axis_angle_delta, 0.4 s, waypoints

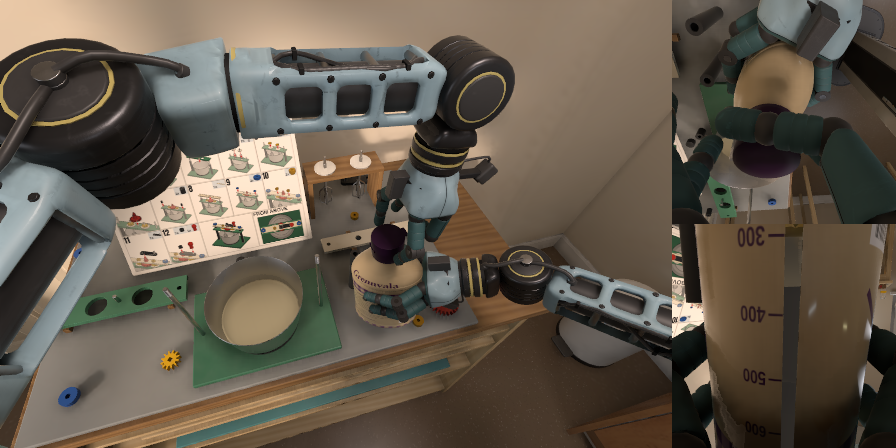R 403 -70 1021, 15 93 -34, -99 16 0, 63, tips 19 -38 131, 19 41 131, -19 38 131, -19 -36 131. L 399 -99 1138, -10 9 -99, -96 -28 7, 33, tips 20 -26 103, 19 -75 127, -19 -53 131, -19 23 131. Base. Head 0 50. Camera 131 -2 1500, 64 0 -77, 0 -100 0

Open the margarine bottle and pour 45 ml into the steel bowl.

right position: 0.0 0.0 0.1; rotation: -0.99 0.10 0.08 0.1; gripper: 4.9; thumb: 0.0 2.1 -0.3; index: -0.2 -3.4 -0.7; middle: -0.2 -3.3 -0.8; ring: -0.2 3.1 -0.8
left position: -0.1 0.2 -1.4; rotation: 0.96 0.25 -0.09 9.2; gripper: 3.3; thumb: 0.0 0.0 0.0; index: 0.0 0.0 0.0; middle: 0.0 0.0 0.0; ring: 0.0 0.0 0.0
base: 0.0 0.0 0.0
